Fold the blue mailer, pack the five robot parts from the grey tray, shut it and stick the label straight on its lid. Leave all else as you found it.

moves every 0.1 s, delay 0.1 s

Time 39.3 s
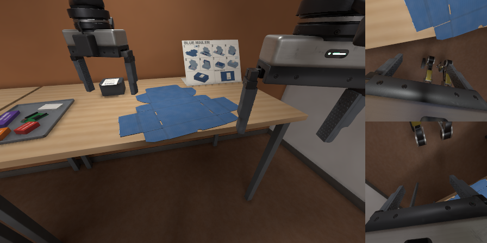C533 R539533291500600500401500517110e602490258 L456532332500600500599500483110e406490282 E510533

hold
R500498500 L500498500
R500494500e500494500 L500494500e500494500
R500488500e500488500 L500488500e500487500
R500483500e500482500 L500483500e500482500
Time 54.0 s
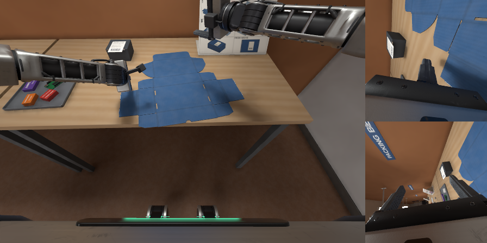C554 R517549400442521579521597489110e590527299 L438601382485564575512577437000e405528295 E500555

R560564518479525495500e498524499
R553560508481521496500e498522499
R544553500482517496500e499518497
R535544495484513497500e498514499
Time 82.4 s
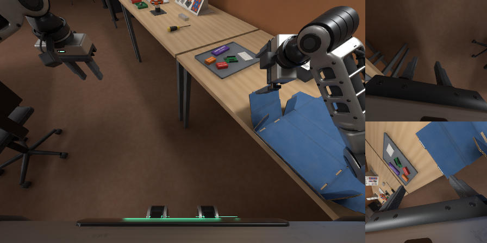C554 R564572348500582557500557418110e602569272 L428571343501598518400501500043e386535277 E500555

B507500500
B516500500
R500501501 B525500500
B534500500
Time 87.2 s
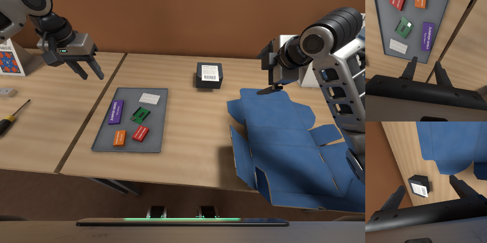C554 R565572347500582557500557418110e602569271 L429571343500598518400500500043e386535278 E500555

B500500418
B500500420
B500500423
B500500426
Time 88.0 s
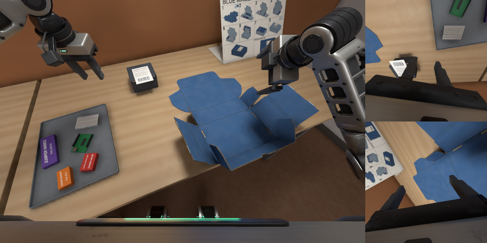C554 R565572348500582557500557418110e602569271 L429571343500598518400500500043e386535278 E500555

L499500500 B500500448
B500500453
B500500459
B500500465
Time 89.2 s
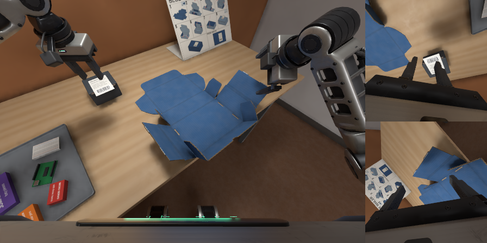C554 R564572348500582557500557418110e602569272 L428571343500598518400500500043e386535277 E500555

R515504502498496500500 L525503492489495492500
R530510504496492499500 L550507483477490485500
R537515504495490499500 L561509481472489482500
R534518503495490499500 L559510482472488482500
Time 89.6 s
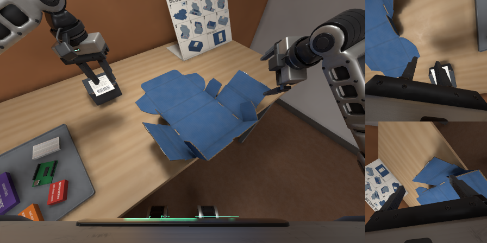C554 R574576349495585553509553416110e607567267 L445573337518598493402516487043e394538285 E500555

R530522501495490499500 L557514483472488482500
R527528500495490499500 L556519485473488482500
R521533498494490499500 L550527490473488481500e526527509
R514535497495491499500 L541533494474489482500
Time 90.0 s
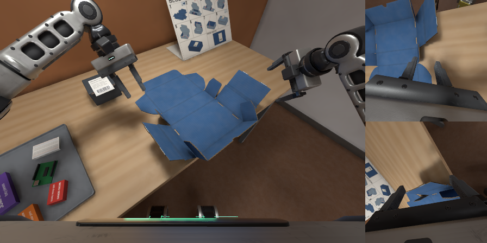C554 R586587349489589545523546414110e612566261 L469581331547579461414531460043e406548292 E500555

R508534496495492499500 L526535499477490484500
R504529496496493499500 L513530502482492488500
R500517497498495499500e497506498 L504518503491495493500
hold
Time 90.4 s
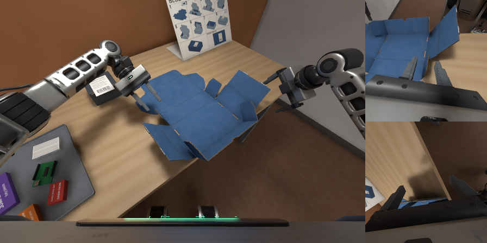C554 R588599348486591538532541415110e612568259 L476593331564557449425532442043e415558292 E500555

R500500500500500500500 L500500500500500500500
R500499500
hold
L500501500
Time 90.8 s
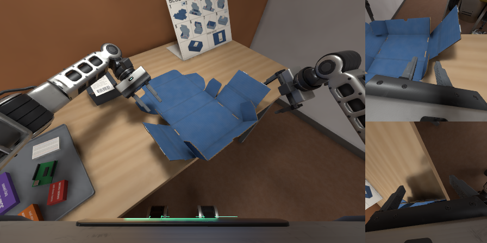C554 R588599348486591538532541415110e612568259 L476593331564557449425532442043e415558293 E500555

L502510500
L505519500500500500497
L507523500500500500497
L507523500
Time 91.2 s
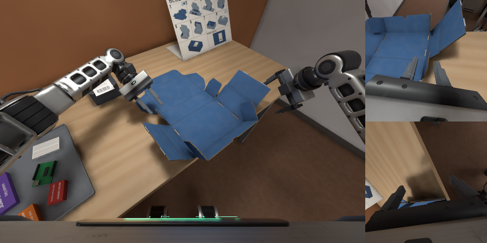C554 R588599348486591538532541414110e612568259 L478600332564557449425532442040e417560293 E500555

L506520499
L504515500500500500460
L502508500
hold
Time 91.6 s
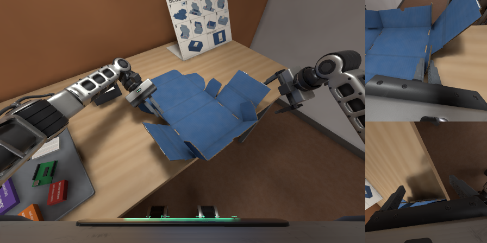C554 R588599348486591538532541415110e612568259 L480606332564557449425532442002e421562293 E500555

hold
L501501500501500502500
L502500499504499506500
L505499497507499511500e487494498
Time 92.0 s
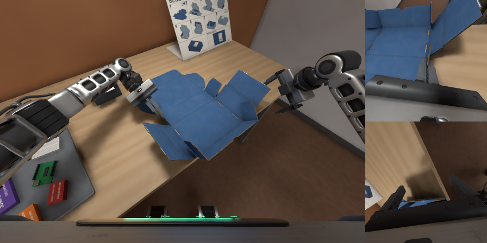C554 R588599348486591538532541415110e612568259 L480606331563560450424531443002e420562293 E500555

L508498495510498519500e485488500
L511497494513497526500
L514497492514495532500
L516498491515493535500
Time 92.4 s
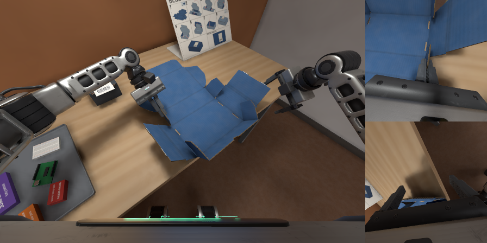C554 R588599348486591538532541415110e612568259 L485603329539585464419513443003e416556294 E500555

L516500490517491534500
R498500498 L515502489519490532500
R484500488 L515506488520490529500
R470500477 L514508488521491526500
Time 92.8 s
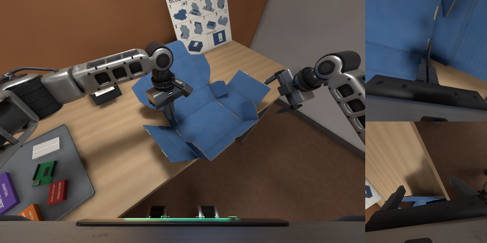C554 R585598346486591539532541415110e612568258 L491602325498600492427493432003e426549301 E500555

R463502472 L511510489520494521500
R463504471 L509511490518498516500
R466501474 L507512490516500512500e525496504
R469501477499500500492 L506514491515500511500e526490505
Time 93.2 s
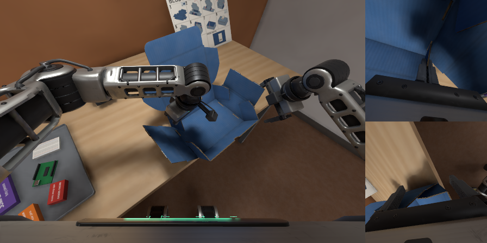C554 R570599334486591539532541415110e611571253 L495604321470593520432495427002e440546304 E500555

R477501489501502501500 L506517491515500512500e533488504
R485500501503504501477 L506519492516500512500e537490501
R489499509504507501500 L503519494512500508500e530496498
R488498512504509502493 L500517498506501504500e516500498
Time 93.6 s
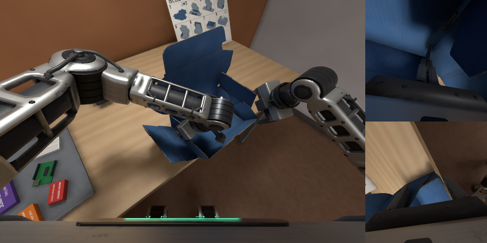C554 R563599332488590543526545414085e608574254 L498608318454579541433500425003e455541305 E500555

R487496513507508503500 L499513501e505501499
R487496512509504503509
R486497508509492503500
R485497504509481503506
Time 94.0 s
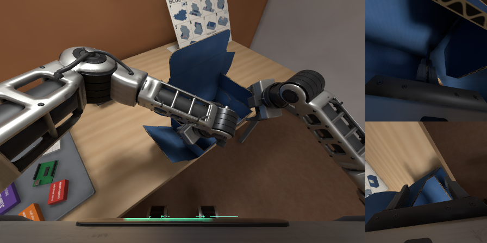C554 R558597336487584553521555419087e606577254 L498608318453577543433501426003e457540305 E500555

R484498501506477503500
R484500499502479501500 L498512501499501499500
R485502497498482499500
R485504496494485498496
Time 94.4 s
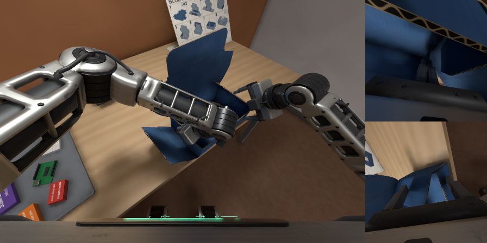C554 R553597336471582550542558430093e609574253 L498608318453577543433501425003e457540305 E500555

R487508496491489495500
R489511496488492493493
R489514496484495490500
R489516496480497487500
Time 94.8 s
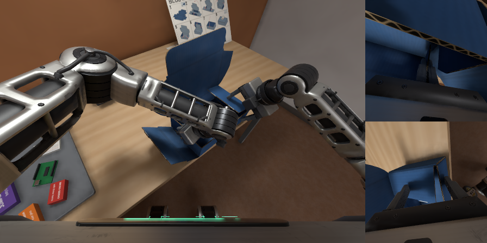C554 R549600334476591533555541427086e605573263 L498608318453577543433501426003e457540305 E500555

R492517497478499484500e469501540
R495518499478499483500e471495539
R500520501483499487500e483489529
R505520505489500492500e495488517
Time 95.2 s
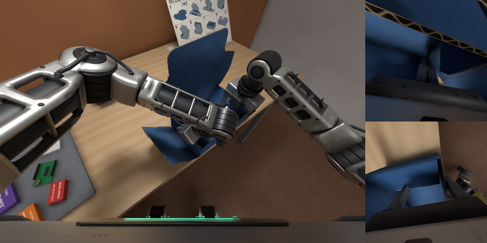C554 R547606333497600506562507421086e595571278 L498608318453577543433501426003e457540305 E500555

R509519508
R512515510497500498524
R512509505
R509504500500498499500
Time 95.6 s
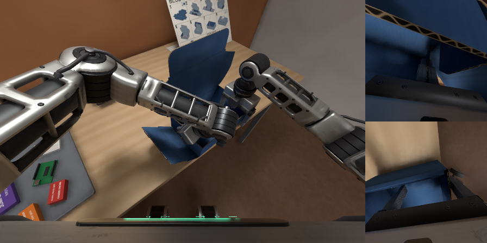C554 R551611335500600500562500421110e595569280 L498608318453577543433501426002e457540305 E500555

R510501504502486498500
R512501512503473497500
R512500518504467496500
R510500520505466496500
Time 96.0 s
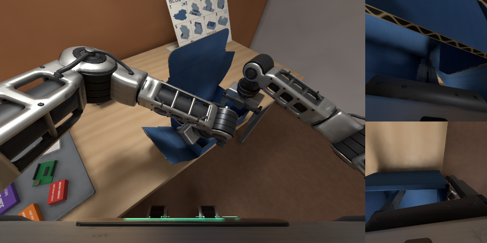C554 R555611339503600505584500446110e598566280 L498608318453577543433501426002e457540305 E500555

R508500521506465497500
R506500521506466498500
R502500520508471499500
R499500519509475500493
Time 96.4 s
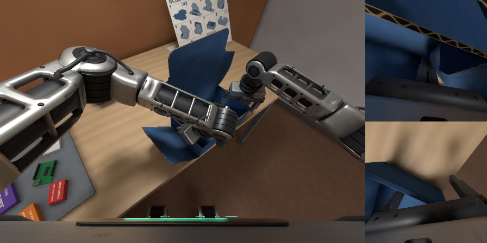C554 R557611347501599515600500493110e600562281 L498608318453577543433501426002e457540305 E500555

R497499518510477500500 L499512500
R496498517510478501493
R495499515510478502500
R495499514510478503493
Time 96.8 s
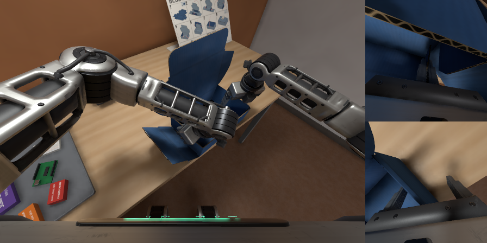C554 R556610353492596528596500528097e603561280 L498608318453577543433501426002e457540305 E500555

R491499512510480504500
R489499510509483504479
R489500506506487504500e505493500
R494500506505492503500e510479504 L498512500
